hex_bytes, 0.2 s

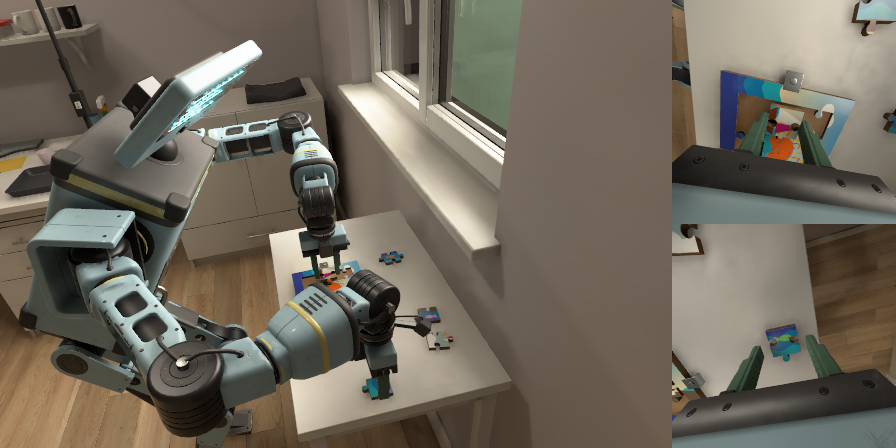R 15 710 551, 1 100 -1, 19 -1 -98, 60. L -91 710 888, 0 100 2, 98 0 20, 43. Base. Camera 743, -5 54 84, 100 9 0

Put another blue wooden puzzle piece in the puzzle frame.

8017FE84C800800800756800800821800800800AFF800800800
